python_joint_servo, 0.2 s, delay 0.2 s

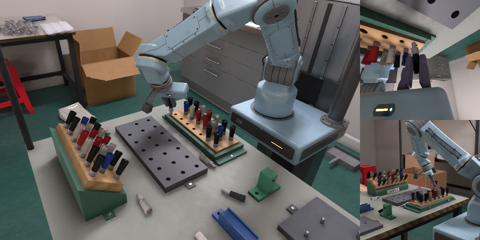R joints -27 48 -56 108 1 72 83, 464 -127 888, -39 -19 -90, 60 -79 -10, 13. Torso joints 466. Base. Camera 879 525 1307, -49 -69 -53, -83 56 3
arm.servo_j([-0.471, 0.833, -0.984, 1.887, 0.017, 1.262, 1.456])
arm.gripper.move(0.013)
torso.move(0.466)
base.move(0.000, 0.000, 0.000)

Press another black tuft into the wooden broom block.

arm.servo_j([-0.603, 0.948, -1.073, 1.890, -0.097, 1.390, 1.628])
arm.gripper.move(0.000)
